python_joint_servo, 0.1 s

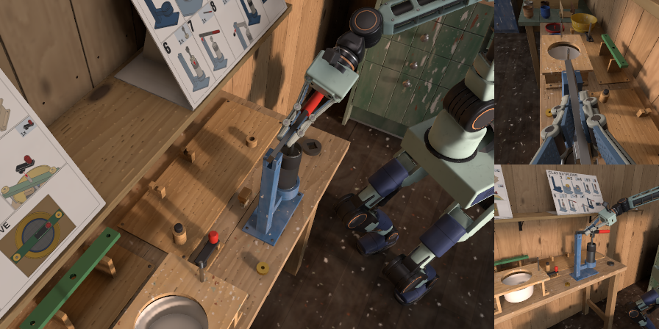R joints 7 -3 -13 116 66 36 74, 585 -48 283, 80 28 -53, 48 -83 29, 9. Torso joints 190. Base. Camera 1025 488 999, -35 -54 -77, -87 49 5
arm.servo_j([0.130, -0.045, -0.225, 2.019, 1.154, 0.621, 1.294])
arm.gripper.move(0.009)
torso.move(0.190)
base.move(0.000, 0.000, 0.000)

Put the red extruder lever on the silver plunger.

arm.servo_j([0.148, -0.006, -0.243, 1.967, 1.118, 0.724, 1.393])
arm.gripper.move(0.000)
